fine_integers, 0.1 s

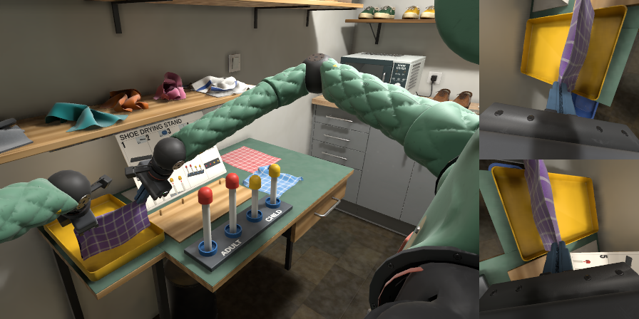R 862 9 152, 56 22 -80, 82 0 57, 3. L 864 177 153, 56 -23 -79, -82 0 -58, 3. Base. Camera 108 399 645, 61 -68 -42, -75 -67 0
86249,898,15171,18710,20103,8283,266,86366,17691,15317,-18664,20107,-8401,271,0,0,0

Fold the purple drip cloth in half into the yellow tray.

86735,901,13247,18952,20177,8176,546,86823,17702,13433,-18868,20276,-8146,516,0,1,3
